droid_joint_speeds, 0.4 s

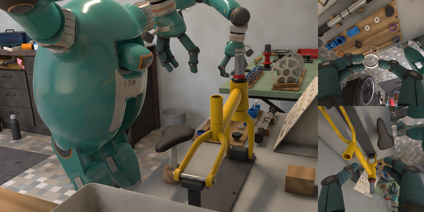R joints 105 83 -70 127 111 -71 -92, 384 -146 362, 12 33 -94, -94 34 0, 58, tips 0 -38 145, 12 37 147, -12 37 147. L joints 105 93 -102 118 -78 78 -76, 361 364 220, -16 6 -99, -47 -88 2, 28, tips 0 24 129, 12 -22 131, -12 -21 131. Torso joints 463. Base. Camera 743 -920 522, -47 83 -30, 88 47 -6

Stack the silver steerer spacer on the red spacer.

[-0.01, 0.00, -0.01, 0.00, 0.00, 0.00, 0.00, 0.54, 0.000, 0.000, 0.000, 0.000, 0.000, 0.000, 0.000, 0.000, 0.000, 0.25, -0.30, 0.24, -0.01, 0.19, 0.22, -0.15, 0.90, 0.000, 0.000, 0.000, 0.000, 0.000, 0.000, 0.000, 0.000, 0.000, 0.002, 0.000, 0.000, 0.000]
